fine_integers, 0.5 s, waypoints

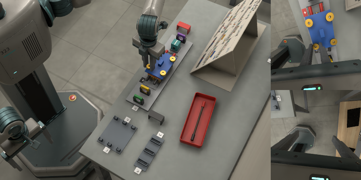R 437 -222 1024, 0 0 -100, 0 -100 0, 128. L 448 362 953, 0 0 -100, 100 10 0, 23. Base. Camera 1054 -259 2198, -39 34 -86, 72 69 -5
43656,-22165,102419,31409,-15,-41,12800,44819,36226,95259,-21085,-23237,13,2347,0,0,0

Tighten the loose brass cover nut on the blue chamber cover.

43639,-22127,102434,31409,-15,-42,12800,44814,36323,95170,-30858,-5671,-1,1258,-9,15,1
